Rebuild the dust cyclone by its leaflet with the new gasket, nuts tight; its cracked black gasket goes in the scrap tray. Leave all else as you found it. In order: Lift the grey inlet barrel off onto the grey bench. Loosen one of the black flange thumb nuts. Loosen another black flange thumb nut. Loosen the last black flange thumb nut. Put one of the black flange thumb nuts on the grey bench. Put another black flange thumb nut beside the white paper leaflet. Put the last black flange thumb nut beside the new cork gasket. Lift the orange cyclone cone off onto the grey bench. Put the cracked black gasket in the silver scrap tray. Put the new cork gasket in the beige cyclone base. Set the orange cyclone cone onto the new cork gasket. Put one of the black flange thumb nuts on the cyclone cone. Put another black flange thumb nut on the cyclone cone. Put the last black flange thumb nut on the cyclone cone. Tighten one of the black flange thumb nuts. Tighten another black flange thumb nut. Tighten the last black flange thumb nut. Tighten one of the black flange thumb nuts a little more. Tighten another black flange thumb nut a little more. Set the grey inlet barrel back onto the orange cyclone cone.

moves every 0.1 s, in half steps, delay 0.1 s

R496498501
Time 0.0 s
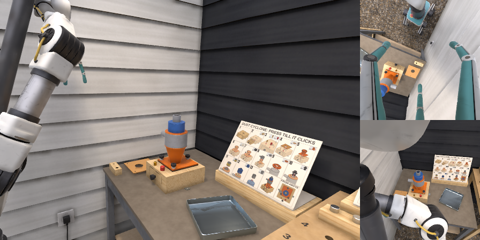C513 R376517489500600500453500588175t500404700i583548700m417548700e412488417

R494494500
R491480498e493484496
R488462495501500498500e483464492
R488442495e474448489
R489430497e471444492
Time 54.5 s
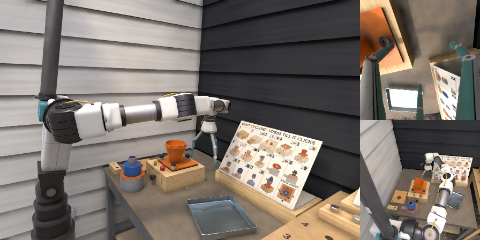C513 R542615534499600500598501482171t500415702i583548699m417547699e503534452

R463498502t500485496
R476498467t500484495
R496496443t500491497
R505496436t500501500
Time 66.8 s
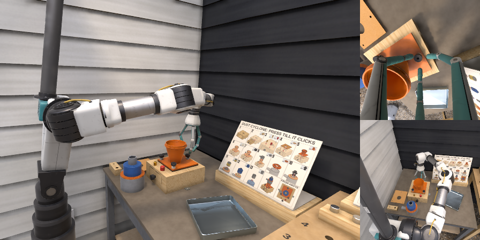C513 R517609537493600495590504457043t500473700i524514700m475514700e501526454

R491524498t500503499i496498499m503498499
R496520499t500495502i504502502m496502502
R498514499
R498510501t500496501
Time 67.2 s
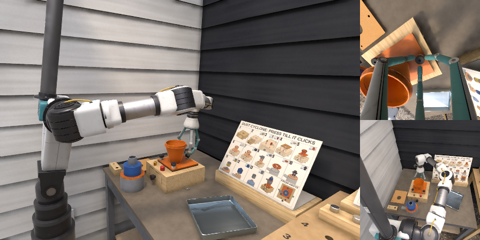C513 R516613537493600496590504456035t500476699i521512699m479512699e501528454

R498508501
R498506501
hold
hold
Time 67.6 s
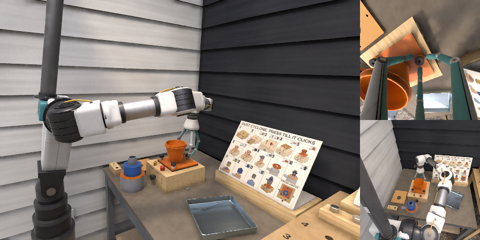C513 R516615537493600495590504456039t500474700i523513700m478513700e501529454

hold
R496498499498500501500t500503500i497498500m503498500
R494500500t500509500i492495500m508495500
Rt500512500i489494500m511494500
R496498499t500502499i497498499m503498499
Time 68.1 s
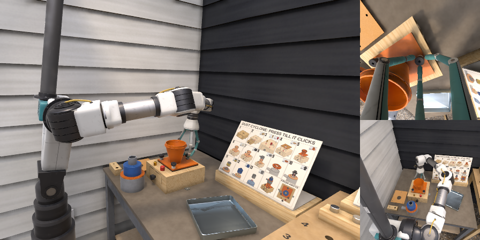C513 R516615537493600495590504456027t500480700i517510700m483510700e501529454

R496490499t500504498i493496497m507496497
R498484501t500509497i488493495m512493495
R496474501t500511497i486492495m513493495
R498468501
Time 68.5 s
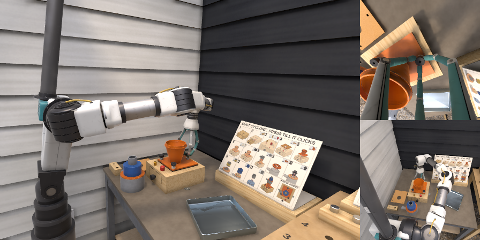C513 R516614537493600495590504456022t500482699i516509699m485508699e501529454

R505464496t500509497
R519466493500502500500
R542476480500504500500
R563490465500508500500
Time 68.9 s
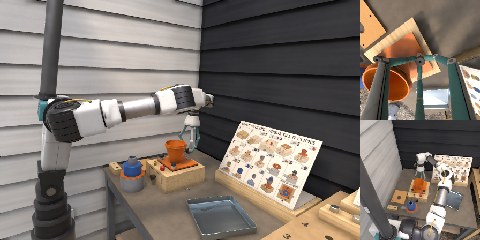C513 R518609536493600495590504456021t500483698i516509699m486508699e501527454

R580506437500514500500
R585520413500520500500
R583530391500526500500
R575538378499530498500e529514404
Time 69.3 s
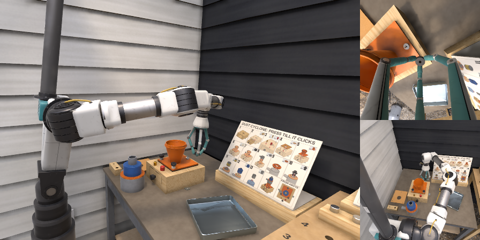C513 R530610527492600496586505449021t500483698i516509699m486508699e503528448

R565554377499532498500
R552570385499532498500
R538594400500528500500
R526608418500524500500t500508498i486491495m513494496
